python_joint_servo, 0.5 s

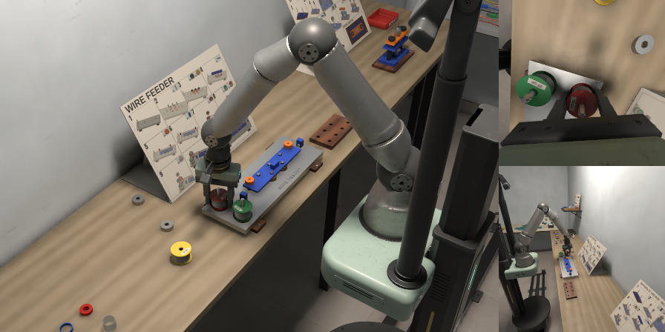R joints -25 31 -5 117 5 32 84, 461 160 50, 0 0 -100, 92 39 0, 50. Torso joints 501. Base. Camera -342 1155 1201, 45 -63 -63, -82 -58 0
arm.servo_j([-0.433, 0.538, -0.083, 2.045, 0.079, 0.559, 1.464])
arm.gripper.move(0.050)
torso.move(0.501)
base.move(0.000, 0.000, 0.000)

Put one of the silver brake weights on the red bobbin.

arm.servo_j([-0.433, 0.534, -0.083, 2.044, 0.079, 0.563, 1.465])
arm.gripper.move(0.062)
